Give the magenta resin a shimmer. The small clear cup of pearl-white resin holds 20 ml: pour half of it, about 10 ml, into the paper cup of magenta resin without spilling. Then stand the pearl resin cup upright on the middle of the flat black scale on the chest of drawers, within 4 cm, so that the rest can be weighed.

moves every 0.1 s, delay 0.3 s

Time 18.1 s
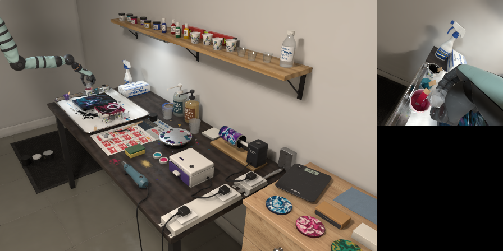C527 R312712824496600508589500546033t514521624i523570625m505569625r488543556l472540551e227653755

R501496501509500505500
R500496501508500504500
R500495501507500503500
R500495500505500503500
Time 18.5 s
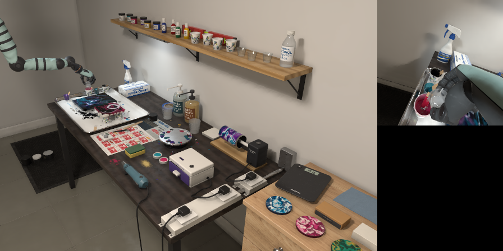C527 R312711825487596525589500546033t514521624i523570625m505569625r488543556l472540551e228653751

R500494500504500503500
R500493500503500502500
R500491500503500501500
R500487499502500501500
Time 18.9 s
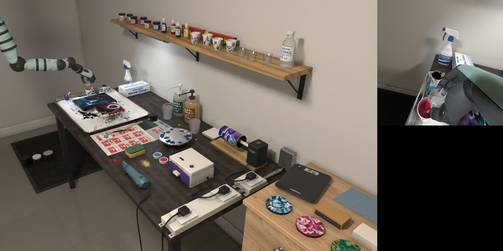C527 R312708826483593534589500545033t514521624i523570625m505569625r488543556l472540551e230653750

R497480493501503501500
R494473485501508500500
R488474472500513500500
R485477462500516501500
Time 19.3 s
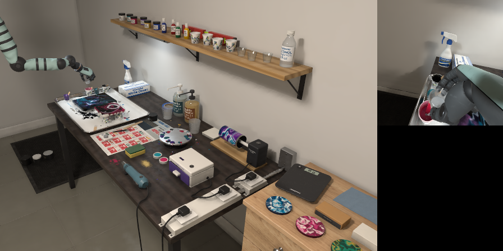C527 R311703825481591537589500545033t514521624i523570625m505569625r488543556l472540551e230653749

R483482457500517501500
R483486455500518500500
R481490454500517500500
R481492454499516500500
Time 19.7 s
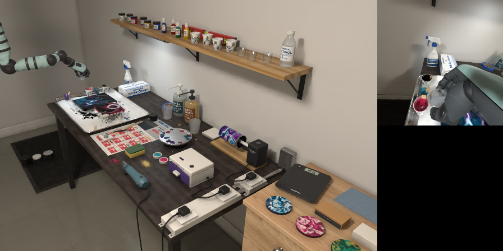C527 R306692812489591541597500525033t514521624i523570625m505569625r488543556l472540551e218655743

R486494462499512500500
R490496473500508500500
R496498486
hold
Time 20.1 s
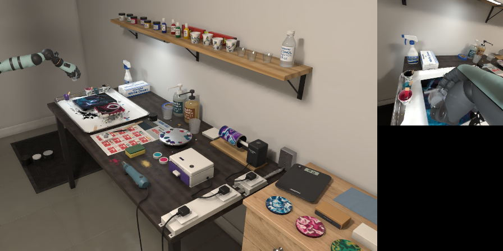C527 R298687792499591542600500500033t514521624i523570625m505569625r488543556l472540551e198654736

hold
hold
hold
hold
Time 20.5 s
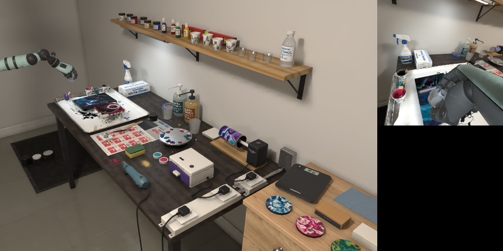C527 R297686787502591542600500495033t514521624i523570625m505569625r488543556l472540551e192653735

hold
hold
hold
hold
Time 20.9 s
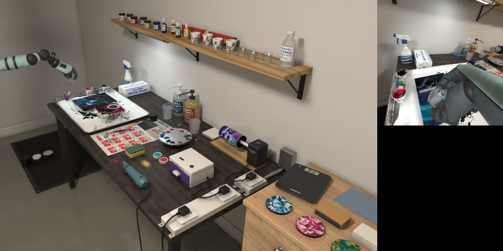C527 R297686787502591542600500495033t514521624i523570625m505569625r488543556l472540551e192653734

B504501500
B510501500
B515501500
B521501500
